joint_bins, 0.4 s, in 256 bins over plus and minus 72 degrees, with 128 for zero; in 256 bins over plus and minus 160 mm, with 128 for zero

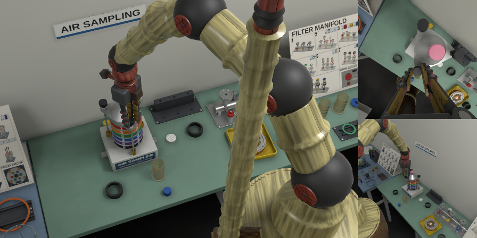R joints -45 38 27 79 0 35 167, 481 456 258, 0 0 -100, 85 -52 0, 26. Torso joints 464. Base. Camera -508 321 1500, 62 -1 -78, -2 -100 1

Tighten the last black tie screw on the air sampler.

128 128 127 129 128 128 128 79 128 128 128 128
